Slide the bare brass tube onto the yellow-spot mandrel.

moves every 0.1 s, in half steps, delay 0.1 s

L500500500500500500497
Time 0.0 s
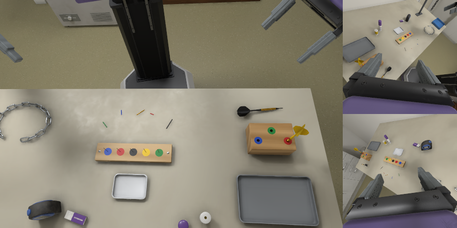C565 R392608326556564448419528448094e319605420 L550603333432563462442486580094e527528397

L496502501498502498500
L486504500493508493496
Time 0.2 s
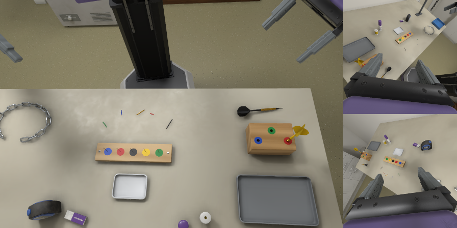C565 R392608326556564448419528448094e319605420 L550603333432563462442486580091e527528397

L472508500488514488500
L458512500480520483497
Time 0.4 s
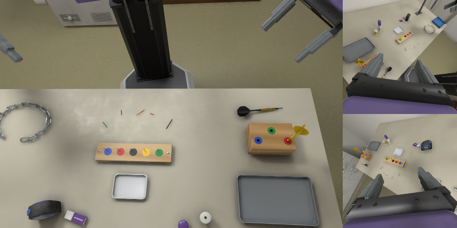C565 R392608326556564448419528448094e319605420 L548603333432563462444489582087e526528397

L447516500477526478500
L441518500473530476496e436498495
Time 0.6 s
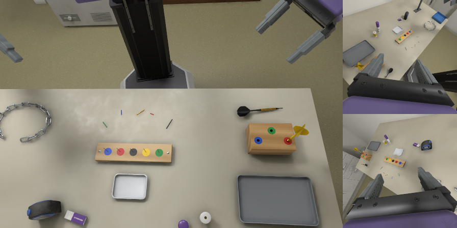C565 R392608326556564448419528449094e319605420 L545604333433564462448496585084e523528397

L437518499474532474500
L437518499474532474497
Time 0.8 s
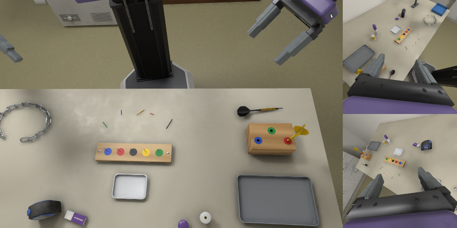C565 R392608326556564448419528449094e319605420 L540606333435566463456507590080e518527397

L437520499474532474500
L437520501474534474496
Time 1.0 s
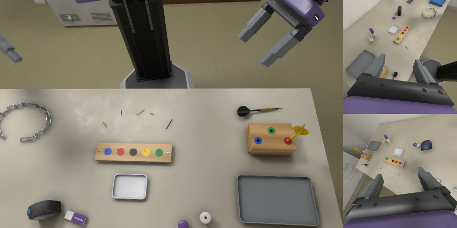C565 R392608326556564448419529449094e319605420 L535607333437569464466517592077e512528396

L437520501475534474500
L437520501475536476497e455494516
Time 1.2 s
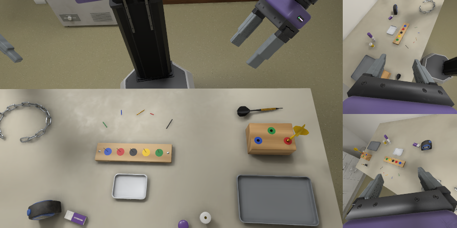C565 R392608326556564448419529449094e319605420 L529609333439571465476526594073e507528396

L437520499477534476500e472488526
L437522499475536476497e487482532
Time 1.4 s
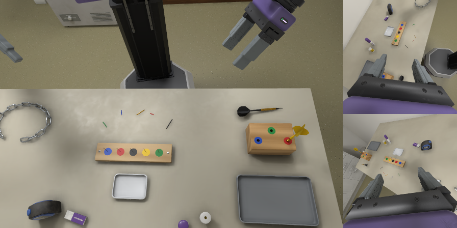C565 R392608326556564448419529449094e319605420 L524611332440573466488534593070e502528397

L439522501477536476500e493482535
L439522501477536476496e497484534
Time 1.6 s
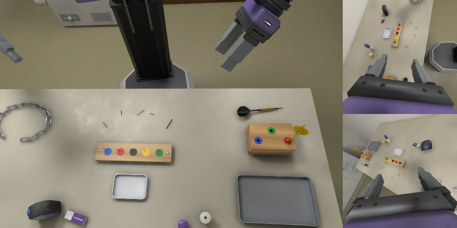C565 R392608326556564448419529449094e319605420 L519613332442574467500541591067e501526400

L439522501477536476500e501484533
L439522499477536476497e506486531
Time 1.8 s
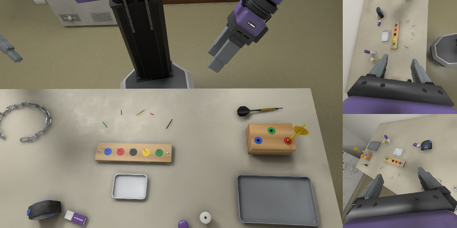C565 R392608326556564448419529449094e319605420 L514614332444576468513546588063e501525403

L439522499477538476500e510486526
L441524500479538477497e515488522
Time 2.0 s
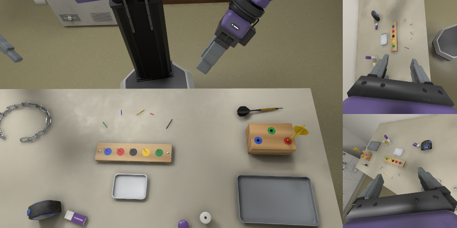C565 R392608326556564448419529449094e319605420 L508616332446578468525551582060e501524405

L441524500479538477500e510492516
L441526500479538477496e510494512
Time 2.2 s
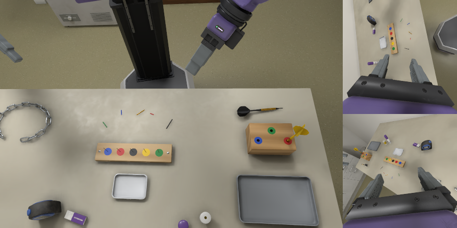C565 R392608326556564448419529449094e319605420 L503618332448580470538553576057e502523407

L443524500479540477500e503496507
L443526500481540477497e510498503
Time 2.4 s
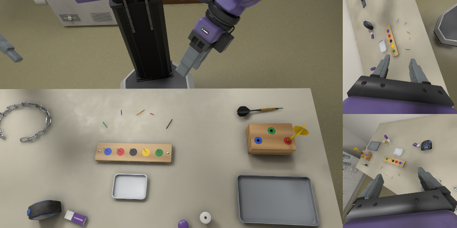C565 R392608326556564448419529449094e319605420 L498621332450581470549555568053e502522408

L445526500481540479500e506500499
L447528500481540479496e513500496
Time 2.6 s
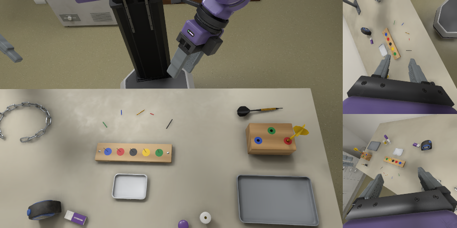C565 R392608326556564448419529449094e319605420 L494623332452583472561554558050e503522409

L449528501483540479500e505502491
L449528501483540479497e502504488
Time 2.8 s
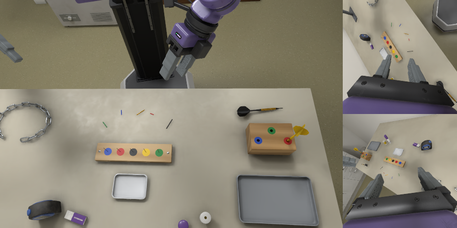C565 R392608326556564448419529449094e319605420 L489625332454584473570553547046e504522408

L449528501483542479500e496506485
L449530501483542479497e503508482
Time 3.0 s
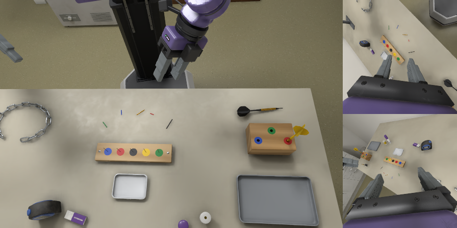C565 R392608326556564448419528449094e319605420 L485628332456586474578551536043e504522407

L452530499485542480500e501508480
L456530500485542480496
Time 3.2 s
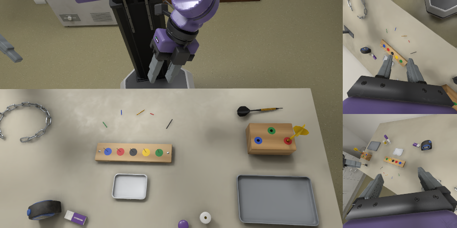C565 R392608326556564448419529449094e319605420 L481630332458587475585547524040e504523406

L458532500485542480500e491512476
L460534500485544480497e494514475
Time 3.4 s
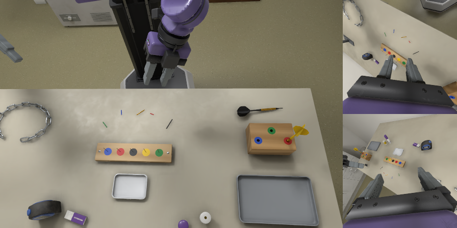C565 R392608326556564448419528449094e319605420 L477633332461589476590543511036e504524404

L460534500486544482500
L462534500486544482497
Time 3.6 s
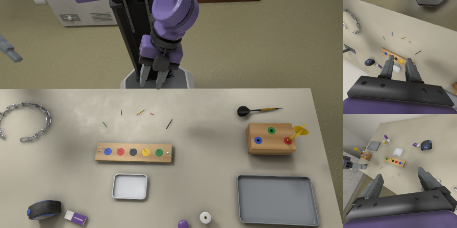C565 R392608326556564448419528449094e319605420 L474636332463590477593537497033e503525402

L466536499486542482500e486518474
L466536499486544482496e492518471
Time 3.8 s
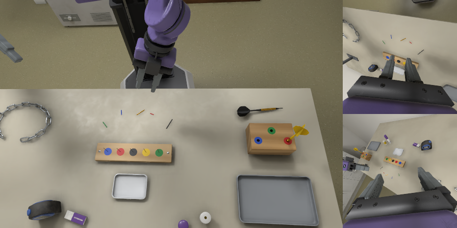C565 R392608326556564448419529449094e319605420 L470639332465591479593532484030e502526400

L468538499488544482500e492520469
L472538500488544482497
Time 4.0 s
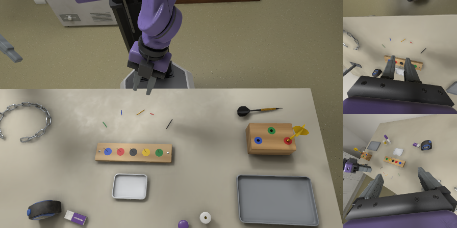C565 R392608326556564448419529449094e319605420 L468642332467592479592526471026e501528397

L474540500490544482500
L476540500490544482497e484524473
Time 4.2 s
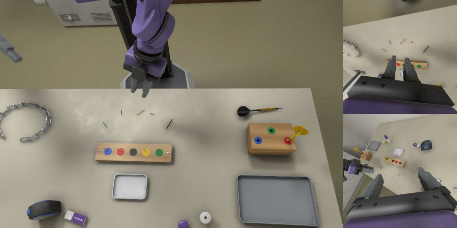C565 R392608326556564448419528449094e319605420 L465645332470593481589520459023e500530395

L478540501490546482500e486526472
L482542499490546482500e488526472
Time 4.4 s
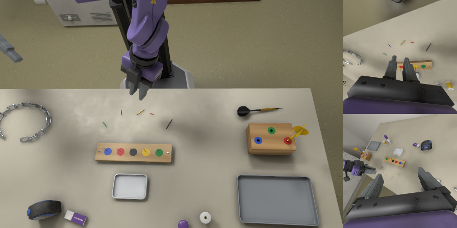C565 R392608326556564448419529449094e319605420 L463649332472594482584515447020e498532392

L484542500490546484500e490526470
L486542500492544485500e492528471
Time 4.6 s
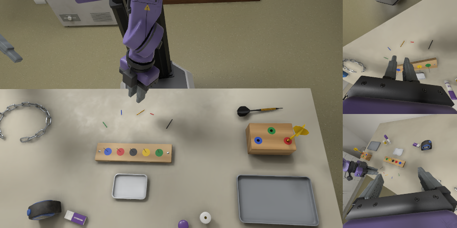C565 R392608326556564448419529449094e319605420 L462652331474595483576509436020e497534390

L490538501494538487500e498526471
L494536501496532489500e500524474
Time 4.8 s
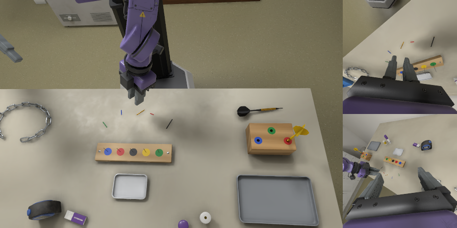C565 R392608326556564448419528449094e319605420 L460656332476596484567504426020e496536387

L496534501497524492500e504524474
L496536501e502524476
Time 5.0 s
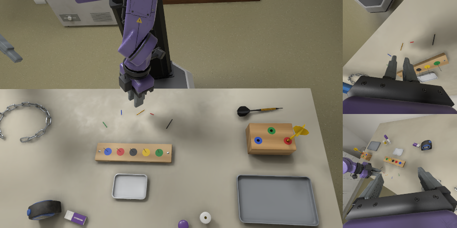C565 R392608326556564448419529449094e319605420 L460659331478596485561502420020e496538385

L498530500
L498520500
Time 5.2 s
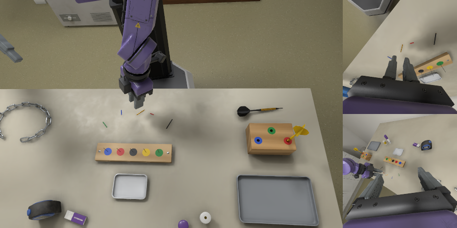C565 R392608326556564448419529449094e319605420 L459662332479597486557500418020e497540383

L500508500
hold
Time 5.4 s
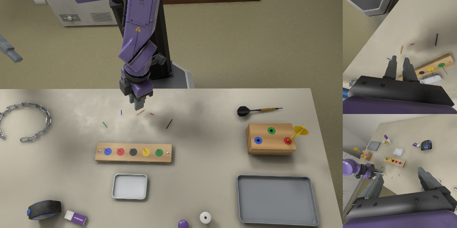C565 R392608326556564448419529449094e319605420 L459663331479597486557500418020e497542382

hold
hold
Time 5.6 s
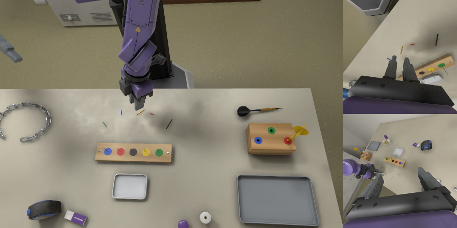C565 R392608326556564448419529449094e319605420 L459663332479597486557500418020e496542382

hold
L502510498
L502520498
L504536499
